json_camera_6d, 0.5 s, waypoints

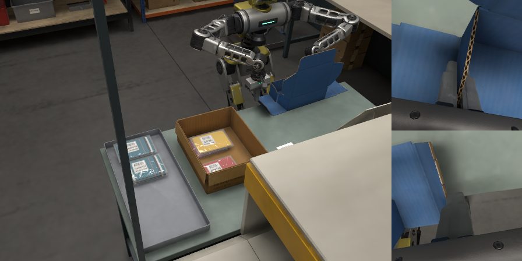R 296 -157 1881, 5 74 67, -90 32 -29, 0. L 644 -208 2019, 23 95 23, -90 29 -33, 3. Base. Camera 1200, 0 -75 -66
{"right": {"position": [0.296, -0.157, 1.881], "rotation": [0.433, 0.593, -0.679, -0.900, 0.324, -0.291], "gripper": 0.000}, "left": {"position": [0.644, -0.208, 2.019], "rotation": [0.383, 0.132, -0.915, -0.896, 0.294, -0.332], "gripper": 0.003}, "base": [0.000, 0.000, 0.000]}

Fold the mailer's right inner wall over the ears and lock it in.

{"right": {"position": [0.325, -0.160, 1.889], "rotation": [0.431, 0.565, -0.703, -0.841, 0.535, -0.086], "gripper": 0.000}, "left": {"position": [0.644, -0.201, 2.025], "rotation": [0.382, 0.133, -0.914, -0.897, 0.292, -0.333], "gripper": 0.004}, "base": [0.000, 0.000, 0.001]}
